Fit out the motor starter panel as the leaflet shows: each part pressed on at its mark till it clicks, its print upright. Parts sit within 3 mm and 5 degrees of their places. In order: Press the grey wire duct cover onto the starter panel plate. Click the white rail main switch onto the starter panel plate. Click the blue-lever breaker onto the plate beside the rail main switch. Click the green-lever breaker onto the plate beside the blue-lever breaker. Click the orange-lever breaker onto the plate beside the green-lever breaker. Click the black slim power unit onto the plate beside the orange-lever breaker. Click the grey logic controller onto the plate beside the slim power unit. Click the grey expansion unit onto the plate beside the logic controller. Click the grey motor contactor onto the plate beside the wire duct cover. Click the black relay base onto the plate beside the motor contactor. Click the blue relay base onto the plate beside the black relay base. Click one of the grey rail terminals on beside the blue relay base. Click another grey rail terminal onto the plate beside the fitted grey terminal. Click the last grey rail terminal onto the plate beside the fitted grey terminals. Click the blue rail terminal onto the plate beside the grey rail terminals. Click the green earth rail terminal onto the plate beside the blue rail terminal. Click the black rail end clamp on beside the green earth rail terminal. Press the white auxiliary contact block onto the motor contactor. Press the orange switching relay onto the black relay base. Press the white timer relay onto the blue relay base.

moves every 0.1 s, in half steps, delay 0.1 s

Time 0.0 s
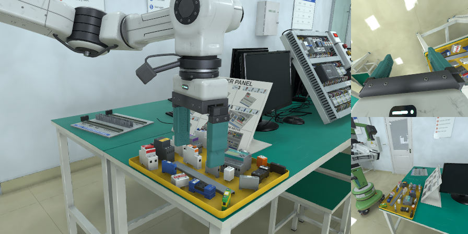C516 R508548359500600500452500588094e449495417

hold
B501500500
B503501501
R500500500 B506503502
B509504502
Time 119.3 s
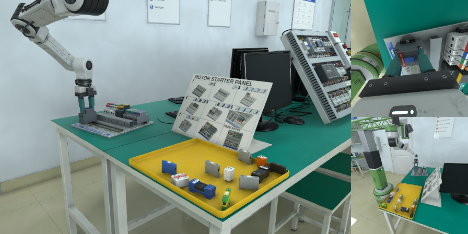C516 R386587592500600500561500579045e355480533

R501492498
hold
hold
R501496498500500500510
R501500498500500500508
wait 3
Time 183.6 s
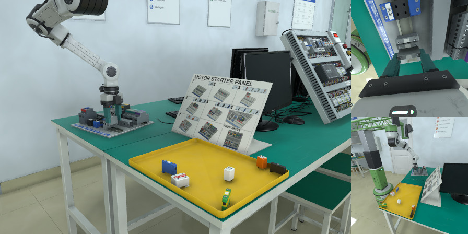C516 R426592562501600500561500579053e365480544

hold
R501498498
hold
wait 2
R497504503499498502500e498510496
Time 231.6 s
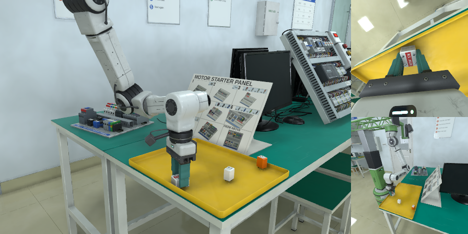C516 R502602433500600500456500590035e453554500

Re458516466
Re462514467
Re464512469
Re468510470
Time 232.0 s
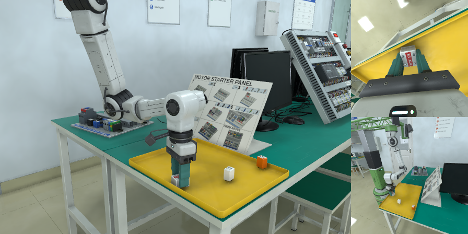C516 R502602433500600500456500590035e445557493

Re473508474
R499484502
R496462505
R486440522500504500500e500498518
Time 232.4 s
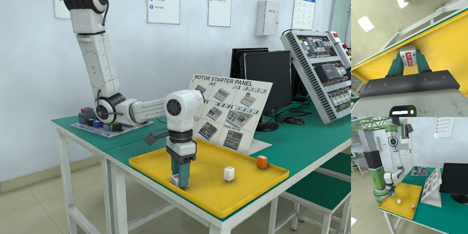C516 R502599434500600500456500590035e441558489

R469428548500510500500e512488566
R454434574500514500500e518474614
R442452588500516500500e510460635
R436468598500518503500e492448644
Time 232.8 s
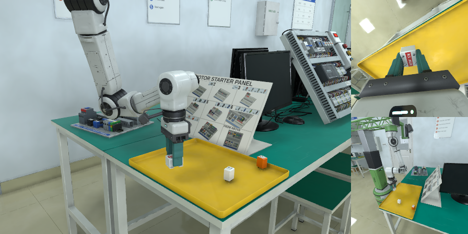C516 R495586445501600500463501593035e443553509

R431478604500518503500
R428484607500520503500
R427488609500520503500
R428490607500520503500
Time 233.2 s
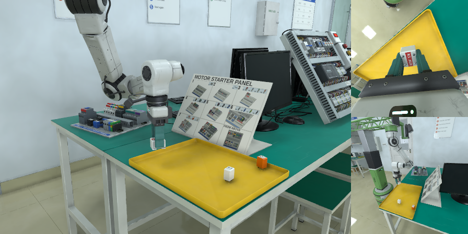C516 R481582466501600500477500597035e434538538

R428492607500520503500
R428492607500520500500
R430492608500518500500e379380567
R430490606500518500500e376374546
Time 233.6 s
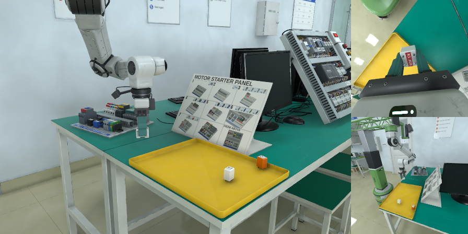C516 R466580489501600500491500600035e412514556

R430492606500520500500e387362532
R430492606499520502500e404352522
R435492600499518502500e411370502
R459494565500512500500e437424490
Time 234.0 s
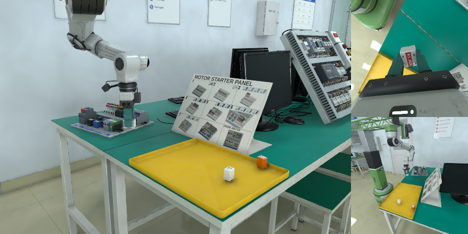C516 R451578511500600499505501600035e390485561

R483496525
R497498503502500501500
R500500500
hold
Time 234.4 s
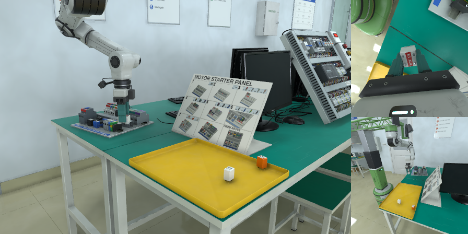C516 R447578516500600500508500600035e387482560

Re495506496
Re470528477
Re441550455
Re436564439
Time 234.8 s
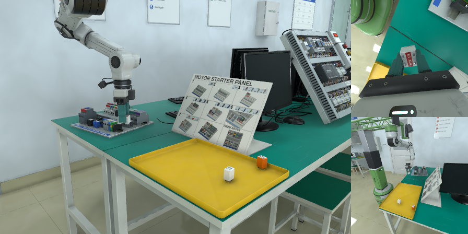C516 R447578517500600500508500600035e381487555

Re440566435
Re448568431
Re454568428
Re462568425
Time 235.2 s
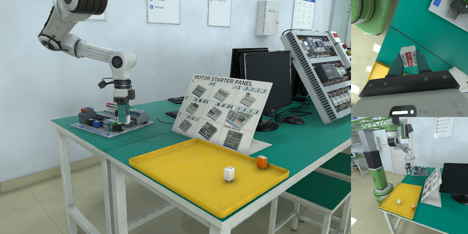C516 R447578517500600500508500600035e369501540

Re469566423
Re476566418
Re483566416
R496498505e486550427
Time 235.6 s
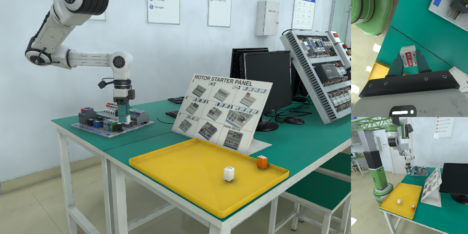C516 R447578517500600500508500600035e364515523

R483498520500504500500e480510459
R466496542500510500500e466466487
R445494569500516500500e454444486
R430492587500518500500e448434481
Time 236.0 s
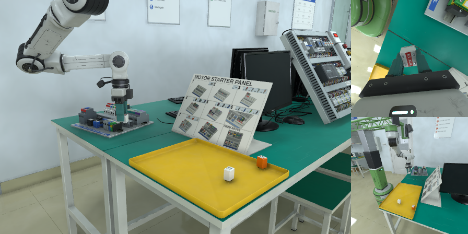C516 R440577525500600499515501599035e358511517

R422492599501520498500e451424486
R418490604501522498500e458422493
R418490604501522498500e469428497
R417492602502522501500e477440499
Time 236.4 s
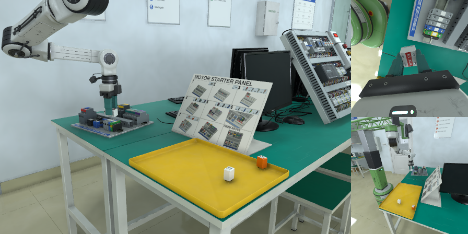C516 R423575546501600499530500595035e349496515

R417492602502522501500
R418490604500522500500
R418490604500522500500
R419492602503522500500
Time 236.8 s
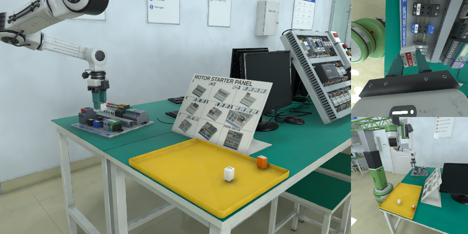C516 R408574565500600499543501590035e347487517

R419494599503522500500
R424498593502522501500
R437506578502518501500
R456514557502512501500
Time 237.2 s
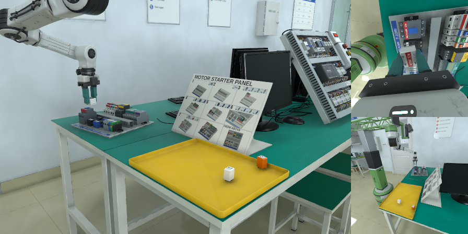C516 R391573586500600500557500582035e349486521

R474518533500508500500
R490518515
hold
R498502499502500501500
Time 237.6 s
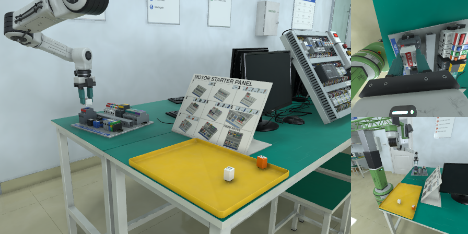C516 R386577592500600500560500580035e351488523

hold
hold
hold
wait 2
R503504500
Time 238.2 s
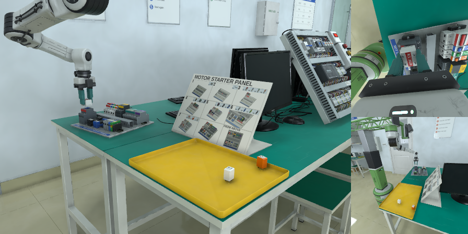C516 R386577592500600500560500580035e351488523

R504510498
R504518498
R501518498e503506503
R496512502e503502505
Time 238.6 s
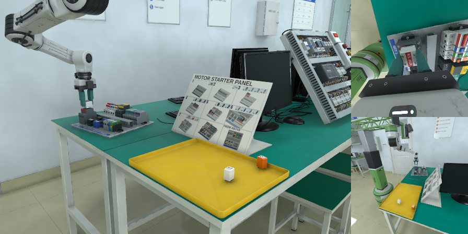C516 R386580592500600500560500580035e351489524

R493508505
R497512503
R500512500
R501518498
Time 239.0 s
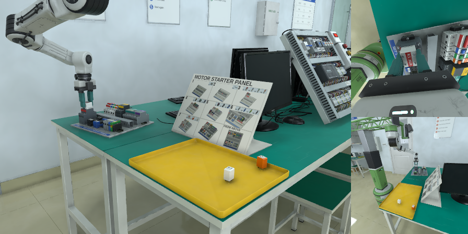C516 R386580592500600500560500580035e352490524

R501524498
R500524500500500500500
R500522500
R500514500
R500506500
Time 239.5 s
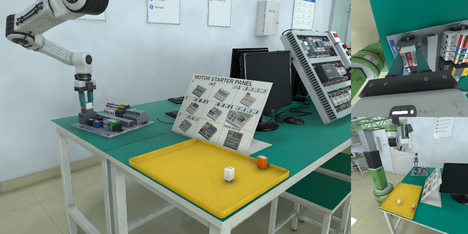C516 R386581592500600500560500580035e352490524

R500500500
R500496500
R500494500
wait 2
R500498500500500500510
R500500500
hold
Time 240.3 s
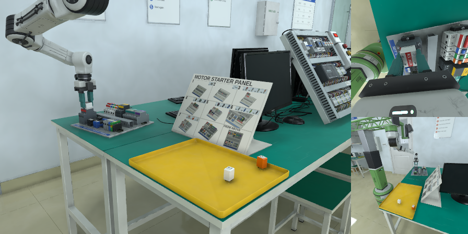C516 R386581592500600500560500580035e352490524

hold
hold
hold
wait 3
R500478500
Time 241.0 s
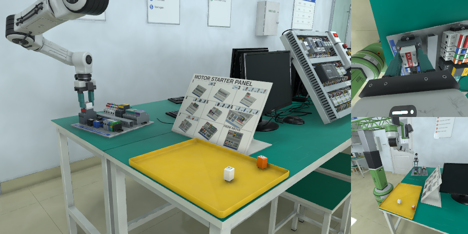C516 R386581592500600500560500580045e352490524

R503452497
R516422488500496500500e484450494
R535406475500492500496e482440493
R562416456500488500500e487450494
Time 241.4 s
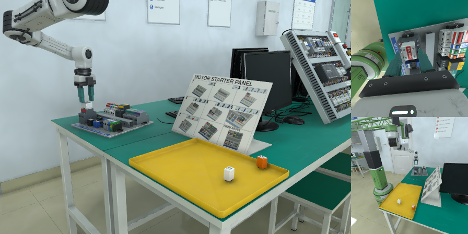C516 R389569590500600500559500581045e349481522

R584440440500486500500e494466500
R598466429498482499500e503488508
R604488426498480499500e511504518
R607504426498480499500e519514530
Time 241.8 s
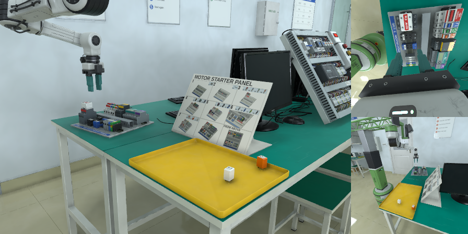C516 R406558578500600501549499587041e349477523

R608514424498482499500e528528538
R605516424498480499500
R605516424500480500500
R605518424500480500500
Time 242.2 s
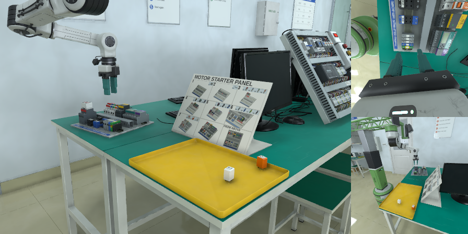C516 R429560562500600500536499593041e356484532

R605518424500480500500
R604518426498480499500
R604518426498482499500
R604518426499480502500
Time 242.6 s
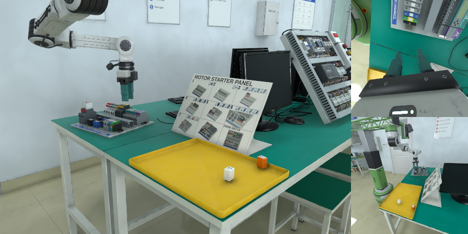C516 R451564546501600500523500597041e371498544

R605518424499480502500
R605518424500480500500
R604516426501480498500
R605516427500480500500
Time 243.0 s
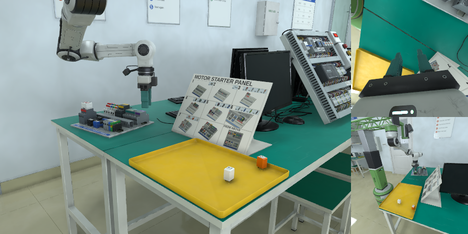C516 R476569529500600500507500600041e397513552

R604518426500482500500e635556506
R605518424500482500500e640530510
R605516424500480497500e637526497
R605516424500480497500e630532478
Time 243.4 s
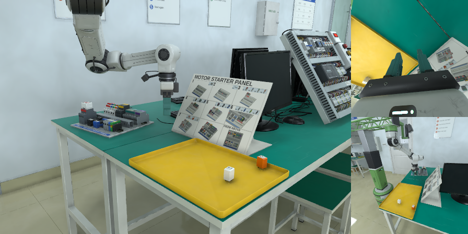C516 R496572515499600500495500600041e427522553

R604518426500480500500e632516476
R604518426500480500500e631506471
R605518427500482497500e622510457
R605516427500482497500e612514444
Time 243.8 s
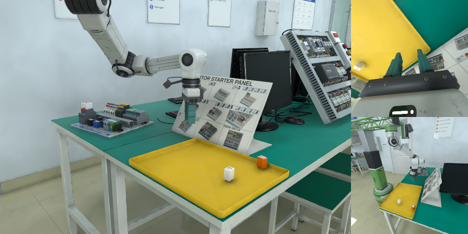C516 R518576499499600500480500598041e454525546

R605516427500480497500e608508437
R605516427500480497500e603500433
R607518429500480497500e601494429
R607518429500482497500e598486424
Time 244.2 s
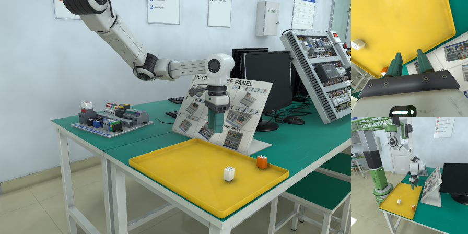C516 R543580482499600500464499593041e477526532

R606518430500482497500e592480421
R598518436500482497500e581476422
R587520443500484497500e565484422
R572522454500488497500e549486428
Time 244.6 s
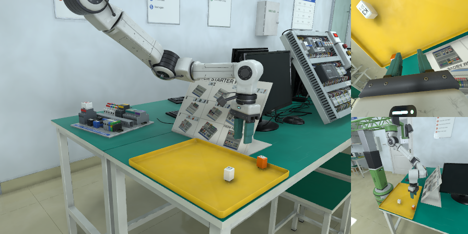C516 R561584469499600500454499589041e495522514

R557522465500490497500
R538520480
R522516493500498497500
R510508501
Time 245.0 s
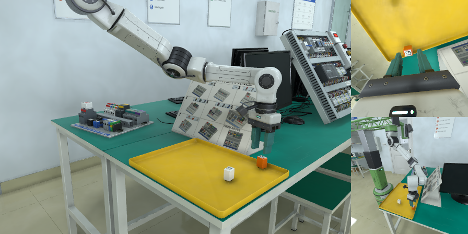C516 R571589462499600500449499586041e501519504

R503502503
hold
hold
hold
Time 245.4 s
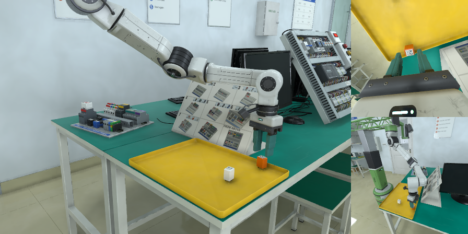C516 R571590462500600500449500586041e501520504

hold
hold
R500512500
R500526500
R498534499
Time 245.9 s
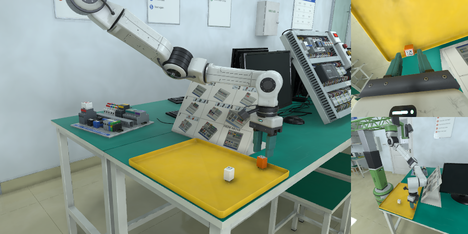C516 R571594462500600500449500586041e501520504

R498534499
R500528500
R500518500
R500508500
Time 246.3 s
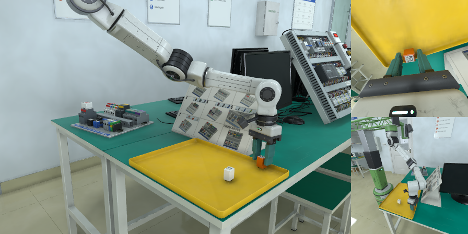C516 R571599462500600500449500586041e500522501

hold
hold
R500500500500500500460
hold
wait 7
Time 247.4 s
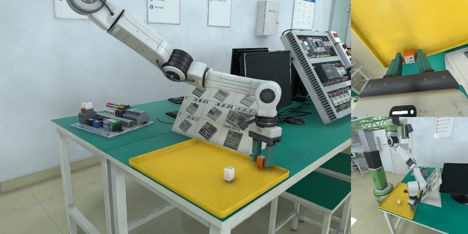C516 R571599462500600500449500586033e500522501

hold
hold
hold
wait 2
R497476503
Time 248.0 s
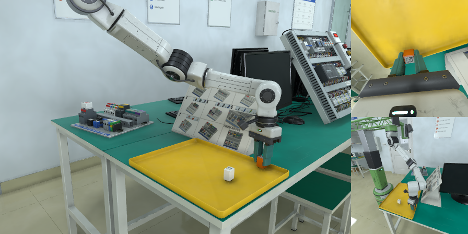C516 R571599462500600500449500586027e500522501

R492452509500502500500
R468434525500506500500
R439430543500512500500e456510584
R414444560500516500500e433518595
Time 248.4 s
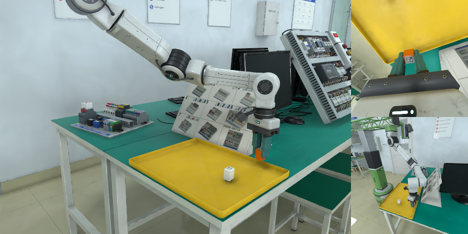C516 R565587467501600500453500588027e495523512

R399464571500520503500e419524591
R392482573500522503500e405528582
R389490576500522503500e399524577
R389496576500522503500e393518571
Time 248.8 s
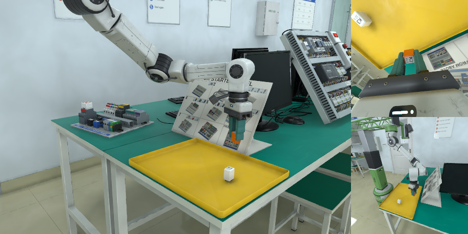C516 R543582482501600500466500594027e475528531

R391500577500522503500e388510565
R389502576500522503500e385502559
R389500576500520503500e381492558
R391500577500520503500e379484554
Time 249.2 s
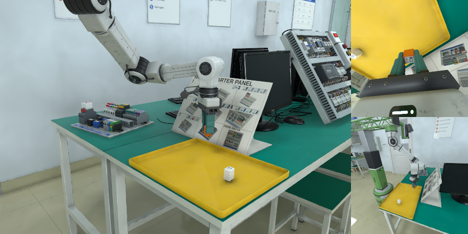C516 R523582496501600500480500598027e450529544

R391500577500522503500e376472551
R391502577500522503500e373462546
R389502579500522503500e371452539
R391500577499522502500e370444530
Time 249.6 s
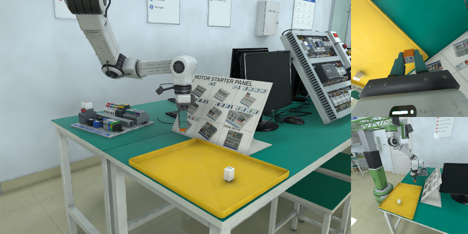C516 R500582512501600500495500600027e423522553

R391500577500522500500e370436522
R389500576500522500500
R389500576499522502500
R391500577500520503500
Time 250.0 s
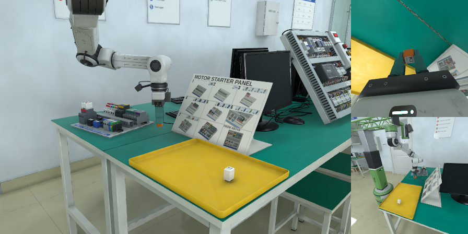C516 R477582528501600500511500599027e396507555

R392500576502520501500
R392500576500520500500
R392500576500522500500
R392498576500522500500
